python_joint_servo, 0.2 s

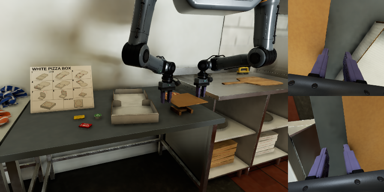R joints -9 10 -15 93 -40 -79 38, 330 -166 92, 0 -1 -100, -29 96 -1, 34. L joints -15 15 -33 100 -22 -79 74, 247 100 91, -1 1 -100, -30 95 1, 35. Torso joints 681. Base. Camera -757 393 461, 94 -14 -31, -14 -99 2
right.servo_j([-0.151, 0.170, -0.256, 1.615, -0.692, -1.386, 0.666])
right.gripper.move(0.034)
left.servo_j([-0.256, 0.261, -0.576, 1.747, -0.378, -1.387, 1.297])
left.gripper.move(0.035)
torso.move(0.681)
base.move(0.000, 0.000, 0.000)

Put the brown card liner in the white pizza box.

right.servo_j([-0.155, 0.162, -0.252, 1.616, -0.699, -1.382, 0.663])
right.gripper.move(0.036)
left.servo_j([-0.260, 0.256, -0.568, 1.750, -0.383, -1.379, 1.293])
left.gripper.move(0.036)
base.move(0.000, 0.002, 0.000)
